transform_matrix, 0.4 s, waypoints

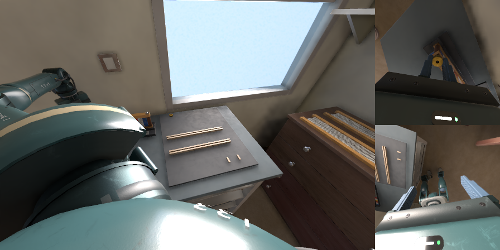R 390 -145 473, 0 0 -100, 0 -100 0, 110. L 44 781 149, 0 0 -100, 98 20 0, 24. Base. Head 47 42. Camera 86 61 547, 51 54 -67, 73 -68 0
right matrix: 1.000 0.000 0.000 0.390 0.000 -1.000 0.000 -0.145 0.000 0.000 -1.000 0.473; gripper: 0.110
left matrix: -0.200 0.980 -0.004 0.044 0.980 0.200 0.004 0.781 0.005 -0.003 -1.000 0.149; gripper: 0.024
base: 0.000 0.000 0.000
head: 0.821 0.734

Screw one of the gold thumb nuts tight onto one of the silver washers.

left matrix: 0.194 0.981 -0.009 0.044 0.981 -0.194 -0.002 0.780 -0.004 -0.009 -1.000 0.150; gripper: 0.039
